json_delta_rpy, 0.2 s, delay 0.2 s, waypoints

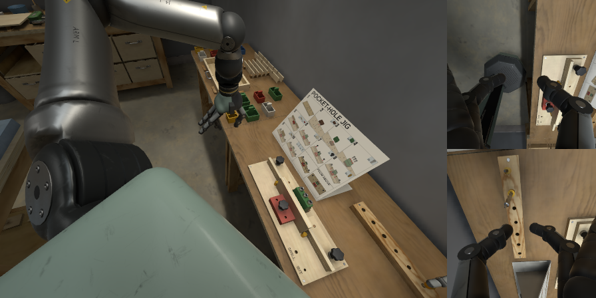R 515 -405 191, 1 1 -100, -86 52 0, 23, tips 0 -21 145, 23 101 131, 0 19 146, -23 103 129. L 464 343 276, 1 0 -100, 80 -60 1, 44, tips 0 32 145, 23 -100 132, 0 -30 146, -23 -103 129. Base. Head 42 53. Camera 111 49 732, 45 40 -80, 67 -75 0

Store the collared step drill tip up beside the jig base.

{"right": {"position": {"x": 6.7, "y": -30.8, "z": -8.6}, "rotation": {"roll": -0.3, "pitch": 0.4, "yaw": 0.0}, "thumb": {"thumb_x": 0.0, "thumb_y": -0.5, "thumb_z": 0.1}, "index": {"index_x": 0.0, "index_y": 1.5, "index_z": -1.4}, "middle": {"middle_x": 0.0, "middle_y": -0.1, "middle_z": 0.2}, "ring": {"ring_x": 0.0, "ring_y": -0.3, "ring_z": 0.4}}, "left": {"position": {"x": 0.0, "y": 0.2, "z": 0.0}, "rotation": {"roll": -0.1, "pitch": 0.9, "yaw": 0.0}, "thumb": {"thumb_x": 0.0, "thumb_y": 0.1, "thumb_z": 0.0}, "index": {"index_x": 0.0, "index_y": -3.5, "index_z": -3.5}, "middle": {"middle_x": 0.0, "middle_y": -1.0, "middle_z": 0.1}, "ring": {"ring_x": 0.0, "ring_y": -0.4, "ring_z": -0.6}}, "base": {"forward": 0.1, "left": -0.4, "turn_left": 0.1}, "head": {"pan": -0.1, "tilt": 0.0}}
